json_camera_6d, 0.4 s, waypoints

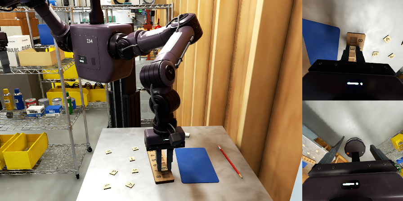R -527 -115 778, 1 93 37, -82 -20 54, 110. L 39 199 685, 1 93 36, -99 7 -15, 19. Camera 1361, -1 -93 -36
{"right": {"position": [-0.527, -0.115, 0.778], "rotation": [-0.576, 0.306, -0.758, -0.818, -0.205, 0.538], "gripper": 0.110}, "left": {"position": [0.039, 0.199, 0.685], "rotation": [0.164, 0.357, -0.920, -0.986, 0.070, -0.149], "gripper": 0.019}}

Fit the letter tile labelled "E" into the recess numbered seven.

{"right": {"position": [-0.527, -0.115, 0.778], "rotation": [-0.576, 0.305, -0.759, -0.817, -0.203, 0.539], "gripper": 0.110}, "left": {"position": [0.040, 0.203, 0.686], "rotation": [0.164, 0.357, -0.919, -0.986, 0.070, -0.149], "gripper": 0.015}}
